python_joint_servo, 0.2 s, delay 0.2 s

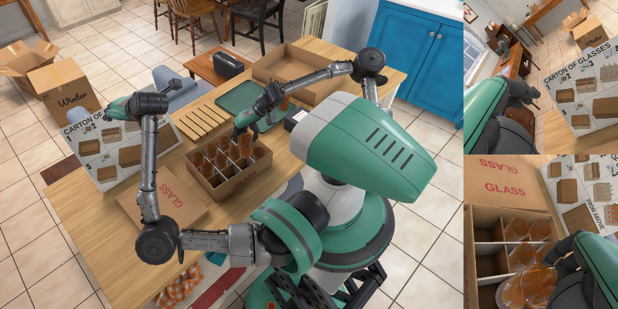R joints 134 47 -114 122 97 -48 28, 432 -42 205, -1 -1 -100, 68 73 -1, 33, tips 15 14 124, 15 78 125, 7 45 63, -10 43 56, -22 42 51. L joints 99 51 -37 98 55 -107 35, 525 308 455, 27 4 -96, -95 -17 -27, 96, tips 15 12 123, 21 -106 124, 4 -106 125, -13 -107 122, -28 -104 102. Torso joints 257. Base. Camera -150 498 1029, 51 -41 -75, -67 -74 -5
right.servo_j([2.333, 0.829, -1.993, 2.127, 1.696, -0.838, 0.484])
right.gripper.move(0.033)
right.move_thumb(0.015, 0.014, 0.124)
right.move_index(0.015, 0.078, 0.125)
right.move_middle(0.007, 0.045, 0.063)
right.move_ring(-0.010, 0.043, 0.056)
right.move_little(-0.022, 0.042, 0.051)
left.servo_j([1.721, 0.886, -0.650, 1.716, 0.957, -1.861, 0.606])
left.gripper.move(0.096)
left.move_thumb(0.015, 0.012, 0.123)
left.move_index(0.021, -0.106, 0.124)
left.move_middle(0.004, -0.106, 0.125)
left.move_ring(-0.013, -0.107, 0.122)
left.move_little(-0.028, -0.104, 0.102)
torso.move(0.257)
base.move(0.000, 0.000, 0.000)

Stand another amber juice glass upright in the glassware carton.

right.servo_j([2.334, 0.811, -1.984, 2.137, 1.692, -0.835, 0.502])
right.gripper.move(0.017)
right.move_thumb(0.016, 0.029, 0.122)
right.move_index(0.017, 0.064, 0.123)
right.move_middle(0.007, 0.045, 0.062)
right.move_ring(-0.010, 0.044, 0.055)
right.move_little(-0.021, 0.042, 0.051)
left.servo_j([1.722, 0.886, -0.648, 1.716, 0.958, -1.862, 0.605])
